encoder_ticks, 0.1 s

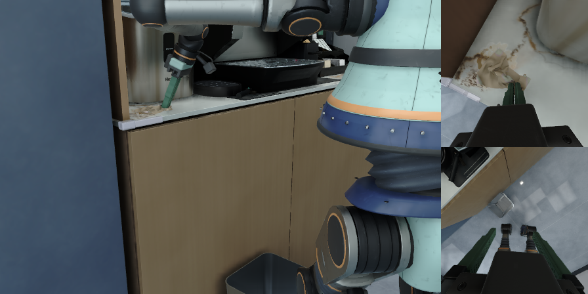R joints 116 -3 -90 70 -65 98 -105, 405 69 1063, 0 0 -100, 0 -100 0, 80. L joints 58 93 -67 110 64 -82 95, 358 553 868, 13 40 -91, 96 -29 1, 2. Torso joints 289. Camera -793 387 1079, 96 1 -28, 1 -100 -1
3369,2015,1028,2844,1308,3159,850,80,2704,3110,1287,3302,2771,1120,3123,2,289

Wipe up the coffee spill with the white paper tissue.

3369,2015,1028,2844,1308,3160,850,80,2705,3099,1291,3287,2769,1117,3116,5,289
